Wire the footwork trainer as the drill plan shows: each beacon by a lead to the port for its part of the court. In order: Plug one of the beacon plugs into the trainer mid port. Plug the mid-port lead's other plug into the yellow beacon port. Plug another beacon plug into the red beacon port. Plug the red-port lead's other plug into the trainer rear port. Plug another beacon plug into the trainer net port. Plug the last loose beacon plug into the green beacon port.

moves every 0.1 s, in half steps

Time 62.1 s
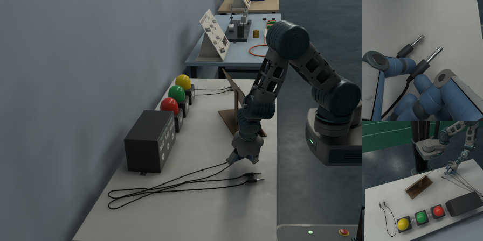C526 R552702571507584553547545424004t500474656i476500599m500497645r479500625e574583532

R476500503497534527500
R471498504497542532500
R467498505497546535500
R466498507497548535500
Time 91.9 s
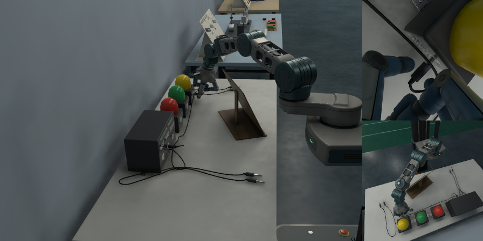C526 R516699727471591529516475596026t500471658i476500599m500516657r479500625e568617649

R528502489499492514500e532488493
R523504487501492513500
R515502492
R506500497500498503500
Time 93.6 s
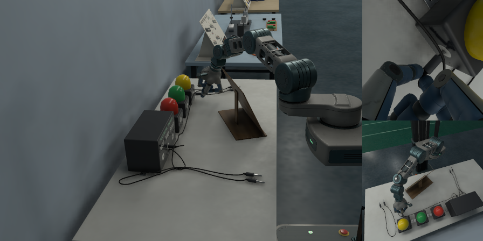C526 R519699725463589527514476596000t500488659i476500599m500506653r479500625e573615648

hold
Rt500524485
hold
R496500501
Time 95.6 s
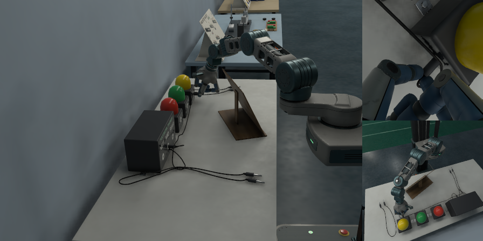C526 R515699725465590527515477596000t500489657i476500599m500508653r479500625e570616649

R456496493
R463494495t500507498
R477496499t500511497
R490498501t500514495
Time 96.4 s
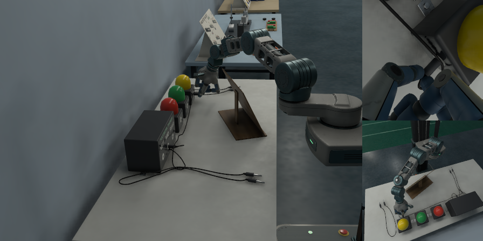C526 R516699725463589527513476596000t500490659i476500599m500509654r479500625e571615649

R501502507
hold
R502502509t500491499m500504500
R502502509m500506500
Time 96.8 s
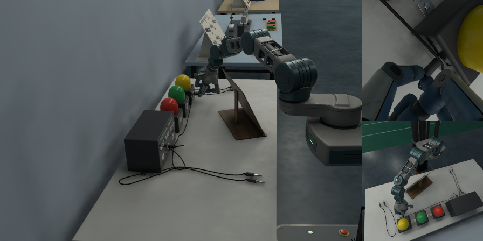C526 R516699725463589527513476596001t500489658i476500599m500509654r479500625e572616649

Rt500491499m500506500
R501500501t500491498
R497498497t500491498m500499500
R496500496t500489499m500498501
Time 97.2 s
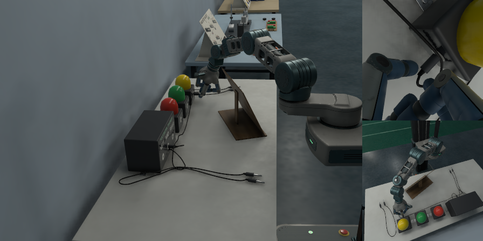C526 R517699726463589527514476596019t500477656i476500599m500514654r479500625e572616649

Rt500484501m500496501
R499500499t500485502m500496501
Rm500498501
Rt500496501m500500502
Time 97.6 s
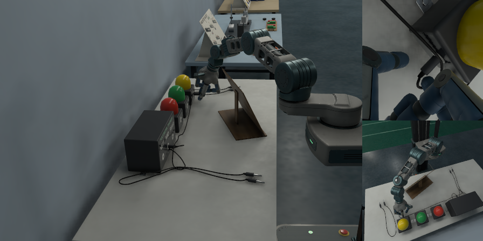C526 R516699726463589527514476596031t500460657i476500599m500510655r479500625e572616649

Rm500501502
Rm500501502
hold
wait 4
Rt500509503m500489494
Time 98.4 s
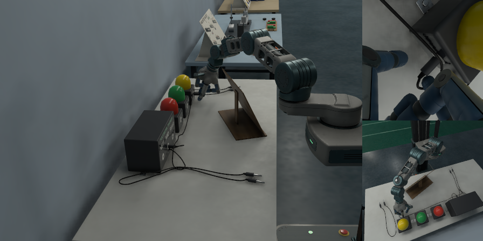C526 R516699726463589527514476596033t500459658i476500599m500511658r479500625e572616649

Rt500508503
Rt500508503m500490494
Rt500512501m500488493
Rt500514499m500487491
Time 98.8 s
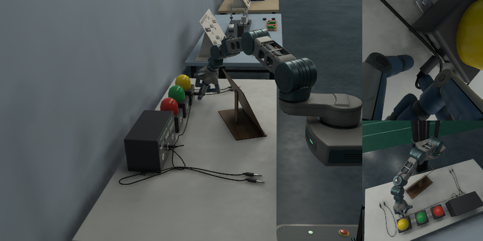C526 R516699726463589528514476596013t500472661i476500599m500504654r479500625e572616649

Rt500516497
Rt500517495
Rt500514496
Rt500517494
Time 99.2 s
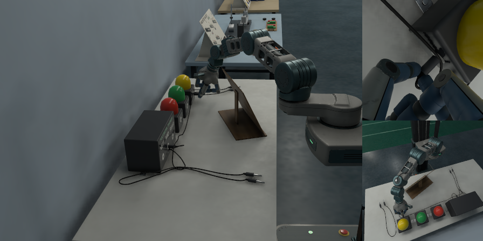C526 R516699726463589527514476596001t500484660i476500599m500504654r479500625e572616649

Rt500518492
Rt500521489
Rt500523486
Rt500524485
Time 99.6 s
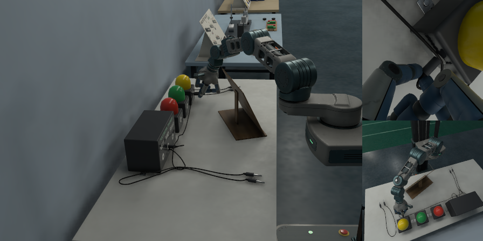C526 R516700726463589527514476596000t500488659i476500599m500506654r479500625e572616649

hold
R501496501
R506496500
R508496500
R513496499
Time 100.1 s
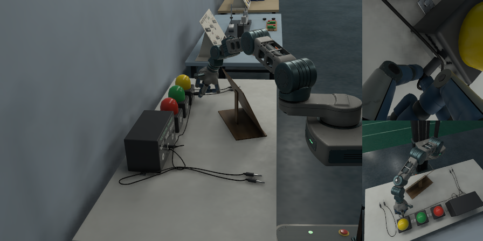C526 R516700725463589527513476596000t500489658i476500599m500507654r479500625e572615649

hold
R513498499
R511498501
R513498502
hold
Rt500491499m500508502
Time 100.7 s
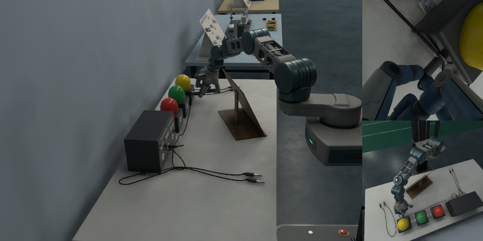C526 R516700725463589527513476596000t500489658i476500599m500508655r479500625e572615648

Rm500510503
Rt500491499m500510503
R503500497t500491498m500504502
Rt500489499m500500501
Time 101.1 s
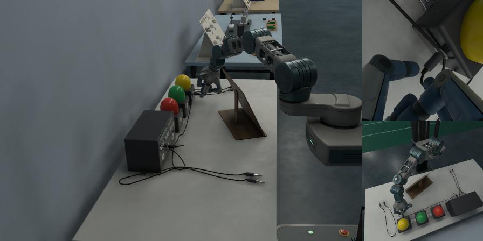C526 R518699725463589528514476596016t500479656i476500599m500515657r479500625e573615648

Rt500489501m500498501
R501500501t500493502m500497500
hold
Rt500500501m500499500
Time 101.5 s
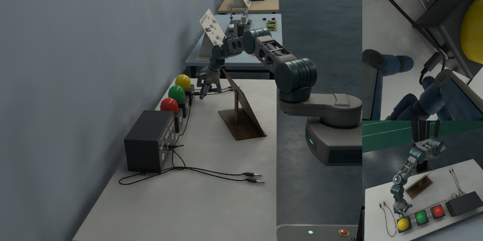C526 R518699726463589528514476596024t500469658i476500599m500512657r479500625e573615649

hold
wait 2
R504484502
R507466505
R511456509
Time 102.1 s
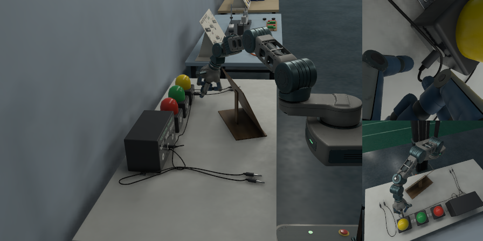C526 R519696726463589528514476596023t500469658i476500599m500512657r479500625e573613648

R515460514
R519464518
R519468518
R511480512e508500503
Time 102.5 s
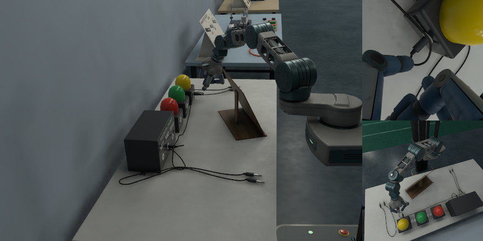C526 R522688729463589528514476596023t500469658i476500599m500512657r479500625e576609650

hold
hold
hold
hold
hold
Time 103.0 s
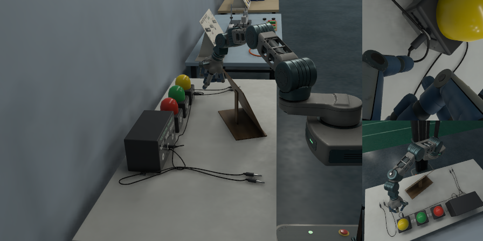C526 R523687730463589527514476596023t500469658i476500599m500512657r479500625e576610650

Rt500486500m500486492
hold
Rt500485500
Rt500489499m500493494
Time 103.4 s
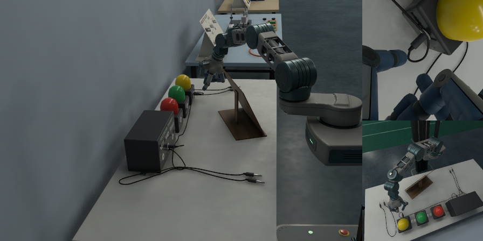C526 R523687730463589528514476596025t500456658i476500599m500499651r479500625e576610650

Rm500495495
hold
Rm500496496
hold
hold
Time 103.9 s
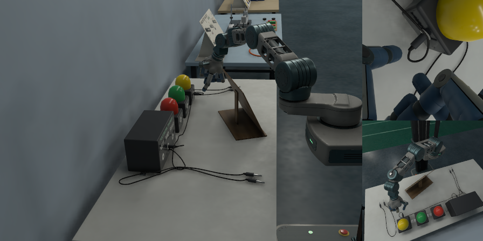C526 R523687730463589528514476596026t500449657i476500599m500493644r479500625e576610650

R499500499
R497500497m500500499
B500500498
R499500499 B500500497
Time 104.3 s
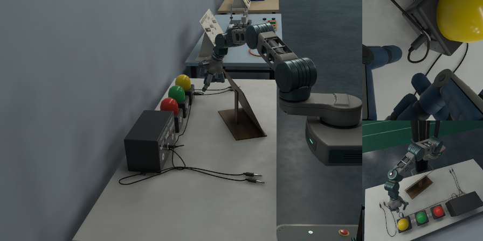C526 R523687730463589528514476596025t500448657i476500599m500493643r479500625e576610650

R499500499 B500500496
R496500496 B500500495
R492500494500498500500 B500500494
R490500492 B500500494
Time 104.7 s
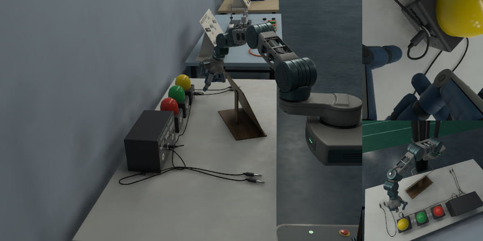C526 R524687731464589528515476596025t500448657i476500599m500493643r479500625e577610650

R489500491500498500500 B500500493
R486498488500498500500 B500500492
R486498488500496500500 B500500492
R485500487 B500500491
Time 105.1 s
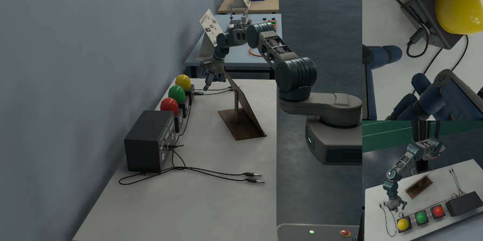C526 R525687731464589528515476596025t500448657i476500599m500493643r479500625e577610651

R482500484500496500500 B500500490
R480500483 B500500489
R479500482500496500500 B500500489
R477500480500496500500 B500500488
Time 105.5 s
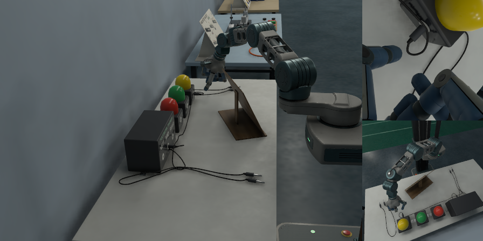C526 R525687732464589528516476596025t500448657i476500599m500493643r479500625e577609651

R476500479500494500500 B500500487
R475500479 B500500486
R472500477499494501500 B500500486
R471500473500494500500 B500500485
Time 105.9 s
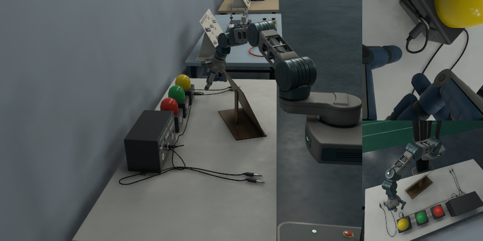C526 R526687733464589528516476596025t500448657i476500599m500493643r479500625e578608652

R470500473500494500500 B500500484
R470500474500494500500 B500500484
R465500473500494500500 B500500483
R465500471500494500500 B500500483
